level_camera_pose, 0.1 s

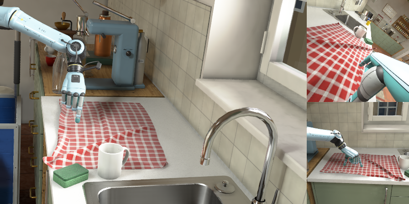R -233 663 1612, 0 100 -1, 16 -1 -99, 83, tips 17 -13 147, 18 124 148, 8 52 88, -12 48 79, -25 47 71. Camera 711, 4 34 94, 99 -11 0
R442666653500600499516499401083t500500500i500500500m500500500r500500500l500500500

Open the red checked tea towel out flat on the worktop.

R447670657500600499517499401083i500500501m500499500
